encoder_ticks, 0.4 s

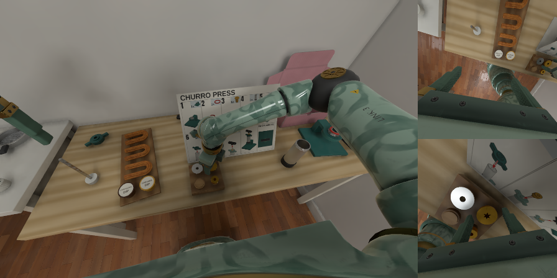R joints 94 21 -116 105 102 -77 55, 407 -75 856, -1 0 -100, 79 -61 -1, 64. L joints 131 72 -99 121 161 -132 104, 362 329 1158, 0 0 -100, 7 -100 0, 110. Torso joints 337. Base. Camera 141 -14 1367, 61 -11 -78, -18 -98 0
3123,2290,730,3239,3213,1174,2677,64,3539,2864,927,3428,3875,543,3231,110,337,0,0,2048

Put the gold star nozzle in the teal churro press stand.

3120,2289,730,3238,3211,1175,2677,64,3539,2864,927,3428,3875,543,3231,110,337,0,0,2048
